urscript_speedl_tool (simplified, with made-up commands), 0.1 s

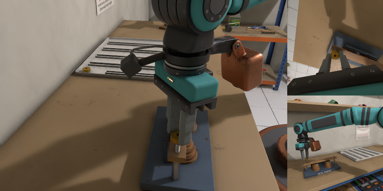R 63 280 376, 0 100 0, -43 0 90, 27. Camera 1213, 0 48 87, 100 -1 0

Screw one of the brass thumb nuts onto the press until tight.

speedl(in_tool([0.001, 0.005, 0.017, 0.00, 0.00, 0.00]), a=5)
rq_move(215)
